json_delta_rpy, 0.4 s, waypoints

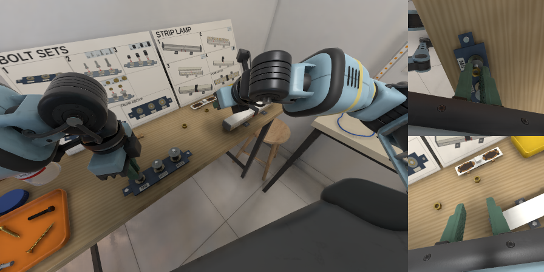R 566 -213 917, 71 6 -70, 8 -100 -1, 33. L 447 88 854, -1 0 -100, 99 -16 -1, 13. Base. Head -20 48. Camera 225 -27 1180, 63 -23 -74, -34 -94 0

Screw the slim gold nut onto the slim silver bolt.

{"right": {"position": {"x": 0.0, "y": 0.1, "z": -0.1}}, "left": {"position": {"x": 0.1, "y": 0.7, "z": -8.9}, "rotation": {"roll": -0.1, "pitch": -0.3, "yaw": -1.0}, "grip": 0.09}, "base": {"forward": 0.1, "left": 0.0, "turn_left": 0.0}}
